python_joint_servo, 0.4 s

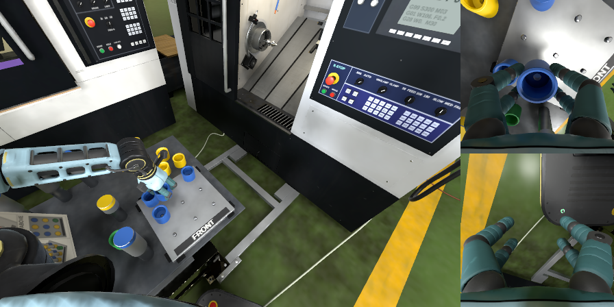R joints 9 16 -114 33 7 -15 17, 87 -234 509, 0 0 -100, 0 100 0, 63, tips 19 -40 131, 19 40 131, -19 40 131, -19 -40 131. L joints 71 86 -99 124 -113 62 -50, 373 346 940, 14 0 -99, -6 -100 -1, 33, tips 19 24 130, 19 -25 131, -19 -27 131, -19 27 131. Torso joints 811. Base. Head 17 49. Camera 126 24 1508, 63 19 -75, 30 -96 0
right.servo_j([0.149, 0.271, -1.991, 0.568, 0.114, -0.263, 0.294])
right.gripper.move(0.063)
right.move_thumb(0.019, -0.040, 0.131)
right.move_index(0.019, 0.040, 0.131)
right.move_middle(-0.019, 0.040, 0.131)
right.move_ring(-0.019, -0.040, 0.131)
left.servo_j([1.241, 1.500, -1.722, 2.157, -1.976, 1.090, -0.874])
left.gripper.move(0.033)
left.move_thumb(0.019, 0.024, 0.130)
left.move_index(0.019, -0.025, 0.131)
left.move_middle(-0.019, -0.027, 0.131)
left.move_ring(-0.019, 0.027, 0.131)
torso.move(0.811)
base.move(0.000, 0.000, 0.000)
head.move(0.300, 0.850)

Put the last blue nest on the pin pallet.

right.servo_j([0.149, 0.272, -1.988, 0.571, 0.108, -0.264, 0.297])
right.move_thumb(0.019, -0.039, 0.131)
left.servo_j([1.281, 1.271, -1.875, 2.044, -2.056, 1.013, -0.791])
left.gripper.move(0.018)
left.move_thumb(0.019, 0.012, 0.127)
left.move_index(0.019, -0.004, 0.124)
left.move_middle(-0.019, -0.005, 0.123)
left.move_ring(-0.019, 0.005, 0.123)
